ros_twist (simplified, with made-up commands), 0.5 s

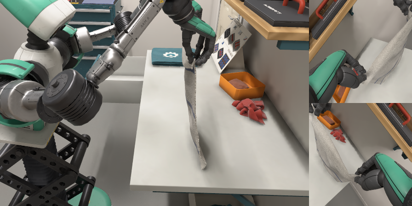R 566 -141 1235, 0 1 -100, 90 43 0, 0, tips 17 38 124, 22 53 127, 3 48 126, -12 47 121, -28 49 109. L 570 104 1239, 1 0 -100, -91 42 -1, 0, tips 16 -36 124, 21 -51 126, 9 -51 125, -13 -47 122, -27 -49 109. Base. Camera 461 -874 1520, -1 86 -51, 100 2 2

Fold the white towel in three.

right_twist: {linear: {x: -0.168, y: 0.001, z: -0.148}, angular: {x: 0.00, y: 0.00, z: 0.00}}
right_gripper: {position: 0.000}
right_thumb: {thumb_x: 0.000, thumb_y: 0.000, thumb_z: 0.000}
right_index: {index_x: 0.000, index_y: 0.000, index_z: 0.000}
right_middle: {middle_x: 0.000, middle_y: 0.000, middle_z: 0.000}
right_ring: {ring_x: 0.000, ring_y: 0.000, ring_z: 0.000}
right_little: {little_x: 0.000, little_y: 0.000, little_z: 0.000}
left_twist: {linear: {x: -0.164, y: 0.000, z: -0.147}, angular: {x: 0.00, y: 0.00, z: 0.00}}
left_gripper: {position: 0.000}
left_thumb: {thumb_x: 0.000, thumb_y: 0.000, thumb_z: 0.000}
left_index: {index_x: 0.000, index_y: 0.000, index_z: 0.000}
left_middle: {middle_x: 0.000, middle_y: 0.000, middle_z: 0.000}
left_ring: {ring_x: 0.000, ring_y: 0.000, ring_z: 0.000}
left_little: {little_x: 0.000, little_y: 0.000, little_z: 0.000}
cmd_vel: {linear: {x: 0.000, y: 0.000}, angular: {z: 0.000}}
